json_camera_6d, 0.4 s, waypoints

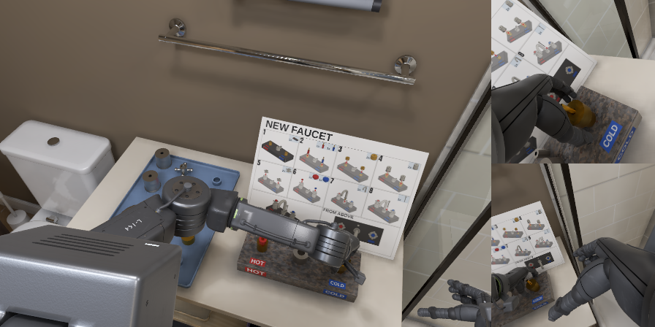R 338 236 641, -53 5 84, 80 -28 52, 81, tips 13 -10 103, 18 89 104, 3 90 105, -11 90 102, -24 88 86. L 235 236 891, -1 69 72, -66 54 -52, 59, tips 12 -3 105, 20 -75 106, 5 -75 105, -8 -33 56, -18 -33 50. Base. Camera 885, 1 -69 -72
{"right": {"position": [0.338, 0.236, 0.641], "rotation": [-0.264, -0.959, -0.105, 0.804, -0.279, 0.524], "gripper": 0.081, "thumb": [0.013, -0.010, 0.103], "index": [0.018, 0.089, 0.104], "middle": [0.003, 0.090, 0.105], "ring": [-0.011, 0.090, 0.102], "little": [-0.024, 0.088, 0.086]}, "left": {"position": [0.235, 0.236, 0.891], "rotation": [0.750, 0.482, -0.454, -0.662, 0.539, -0.521], "gripper": 0.059, "thumb": [0.012, -0.003, 0.105], "index": [0.020, -0.075, 0.106], "middle": [0.005, -0.075, 0.105], "ring": [-0.008, -0.033, 0.056], "little": [-0.018, -0.033, 0.050]}, "base": [0.000, 0.000, 0.000]}

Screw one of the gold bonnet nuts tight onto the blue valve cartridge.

{"right": {"position": [0.338, 0.236, 0.641], "rotation": [-0.265, -0.959, -0.104, 0.805, -0.279, 0.524], "gripper": 0.081, "thumb": [0.013, -0.010, 0.103], "index": [0.018, 0.089, 0.104], "middle": [0.003, 0.090, 0.105], "ring": [-0.011, 0.090, 0.102], "little": [-0.024, 0.088, 0.086]}, "left": {"position": [0.235, 0.236, 0.891], "rotation": [0.749, 0.483, -0.454, -0.662, 0.538, -0.521], "gripper": 0.052, "thumb": [0.012, -0.006, 0.105], "index": [0.020, -0.071, 0.106], "middle": [0.005, -0.070, 0.105], "ring": [-0.008, -0.033, 0.056], "little": [-0.017, -0.033, 0.050]}, "base": [0.000, 0.000, 0.000]}
